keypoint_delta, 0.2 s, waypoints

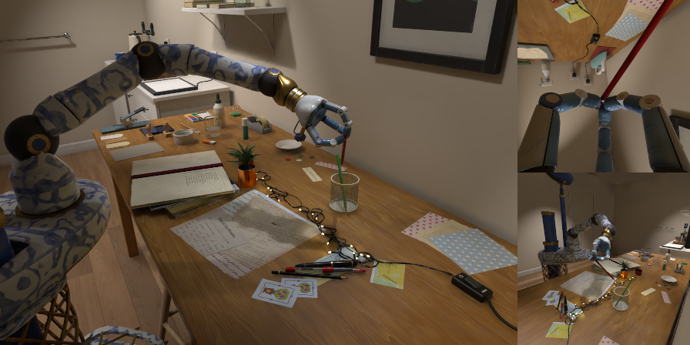R 201 324 896, 70 43 -57, 71 -52 48, 4, tips 0 -14 132, 6 5 132, -7 5 133. Camera 1349, -2 42 91, 100 4 0

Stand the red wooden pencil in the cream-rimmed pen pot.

R504505518532476520520485524t500504498i497496497m504496496
